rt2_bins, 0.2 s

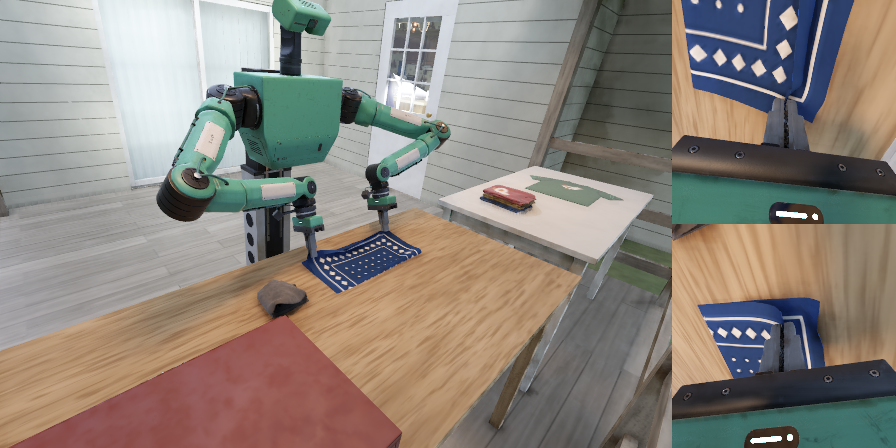R 380 -128 843, 35 -2 -94, -93 4 -35, 2. L 385 212 842, 35 -1 -94, -94 3 -35, 2. Base. Camera 1084 -690 1391, -66 61 -44, 65 75 7

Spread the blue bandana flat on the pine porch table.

0 122 128 118 128 126 128 255 122 128 119 128 127 128 249 128 128 128
